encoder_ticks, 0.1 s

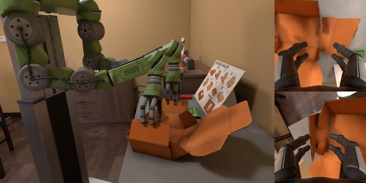R joints -30 0 67 39 76 165 36, 490 -85 936, -1 -49 -87, 3 87 -49, 52, tips 18 -34 146, 18 34 147, -18 33 147, -18 -38 146. L joints 0 -3 67 50 70 -149 -26, 536 164 940, 0 -14 -99, 1 99 -14, 69, tips 18 43 147, 18 -42 146, -18 -43 147, -18 43 147. Torso joints 725. Base. Camera 685 -691 1255, -36 89 -29, 93 35 -7
1708,2046,2808,2490,2912,3926,2454,52,18,-34,146,18,34,147,-18,33,147,-18,-38,146,2048,2017,2807,2612,2843,350,1754,69,18,43,147,18,-42,146,-18,-43,147,-18,43,147,725,0,0,2048

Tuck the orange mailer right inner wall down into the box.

1763,2009,2792,2624,3091,3926,2477,61,18,-38,147,18,38,147,-18,38,147,-18,-39,147,2046,2023,2802,2610,2839,352,1753,70,18,42,147,18,-43,147,-18,-43,147,-18,42,147,725,0,0,2048
